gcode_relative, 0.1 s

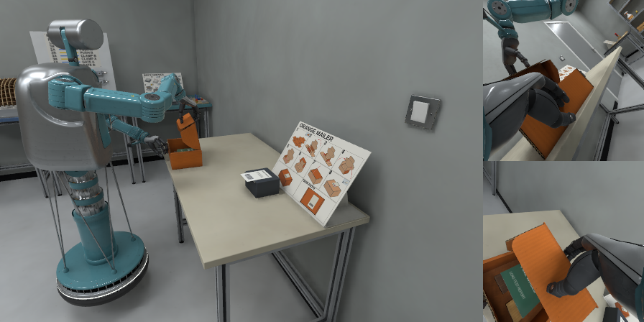R 538 9 1003, -6 1 -100, 93 37 -6, 62, tips 15 8 124, 21 85 125, 4 85 125. L 392 47 819, 44 -50 -74, -49 56 -67, 25, tips 15 -27 125, 21 -66 125, 5 -67 126. Base. Camera 342 -1381 1366, 31 87 -40, 94 -33 1

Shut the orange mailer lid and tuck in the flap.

T1 G91 G1 X-4.9 Y0.2 Z-2.6 A-0.1 B-3.1 C0.0 S61.4
T2 G91 G1 X0.0 Y0.0 Z0.0 A0.0 B0.0 C0.0 S24.3
